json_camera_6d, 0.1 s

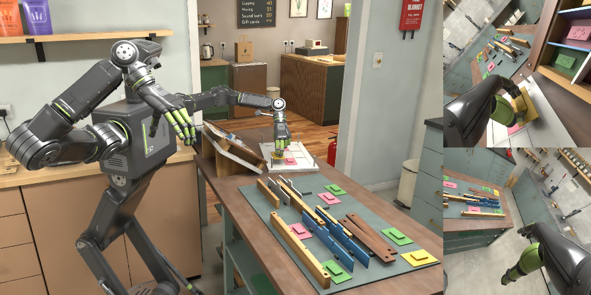R -128 -29 886, 3 93 37, 91 13 -39, 96, tips 15 -12 123, 21 106 124, 4 106 125, -13 107 122, -28 104 102. L 265 22 1634, 3 93 36, -3 -36 93, 35, tips 15 -21 124, 23 -71 125, 6 -71 125, -11 -43 56, -22 -42 51. Base. Camera 687, -3 -93 -36
{"right": {"position": [-0.128, -0.029, 0.886], "rotation": [0.406, -0.345, 0.846, 0.913, 0.127, -0.387], "gripper": 0.096, "thumb": [0.015, -0.012, 0.123], "index": [0.021, 0.106, 0.124], "middle": [0.004, 0.106, 0.125], "ring": [-0.013, 0.107, 0.122], "little": [-0.028, 0.104, 0.102]}, "left": {"position": [0.265, 0.022, 1.634], "rotation": [-0.999, 0.033, -0.015, -0.026, -0.356, 0.934], "gripper": 0.035, "thumb": [0.015, -0.021, 0.124], "index": [0.023, -0.071, 0.125], "middle": [0.006, -0.071, 0.125], "ring": [-0.011, -0.043, 0.056], "little": [-0.022, -0.042, 0.051]}, "base": [0.000, 0.000, 0.000]}

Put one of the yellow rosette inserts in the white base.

{"right": {"position": [-0.128, -0.029, 0.886], "rotation": [0.406, -0.345, 0.846, 0.913, 0.126, -0.387], "gripper": 0.096, "thumb": [0.015, -0.012, 0.123], "index": [0.021, 0.106, 0.124], "middle": [0.004, 0.106, 0.125], "ring": [-0.013, 0.107, 0.122], "little": [-0.028, 0.104, 0.102]}, "left": {"position": [0.265, 0.042, 1.641], "rotation": [-0.999, 0.034, -0.015, -0.026, -0.358, 0.933], "gripper": 0.020, "thumb": [0.016, -0.036, 0.122], "index": [0.023, -0.064, 0.124], "middle": [0.006, -0.063, 0.123], "ring": [-0.011, -0.043, 0.056], "little": [-0.022, -0.042, 0.051]}, "base": [0.000, 0.000, 0.000]}
